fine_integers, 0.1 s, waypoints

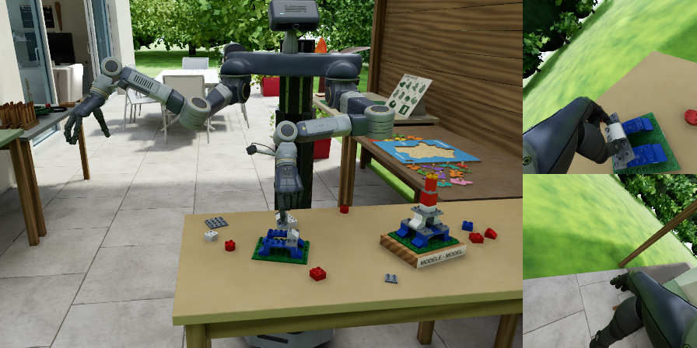R 562 -540 297, 0 0 -100, 91 -41 0, 96, tips 15 -12 123, 21 106 124, 4 106 125, -13 107 122, -28 104 102. L 596 110 126, 0 0 -100, -95 -32 0, 15, tips 15 -26 124, 15 -67 125, 6 -45 63, -10 -43 56, -22 -41 51. Base. Camera 1654 354 632, -91 -26 -33, -28 96 0
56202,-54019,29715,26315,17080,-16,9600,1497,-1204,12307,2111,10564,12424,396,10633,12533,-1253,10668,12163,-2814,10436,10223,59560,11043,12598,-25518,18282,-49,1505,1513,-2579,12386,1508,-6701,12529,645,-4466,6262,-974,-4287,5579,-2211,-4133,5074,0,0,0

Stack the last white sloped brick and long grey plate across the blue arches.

56213,-54048,29687,26313,17080,-14,9600,1492,-1200,12307,2113,10562,12425,393,10631,12533,-1256,10666,12164,-2815,10434,10224,59429,8041,10778,-24132,20074,-18,93,1513,-3979,11986,1711,-5255,12131,643,-4469,6255,-982,-4303,5564,-2184,-4134,5067,-6,-4,-11
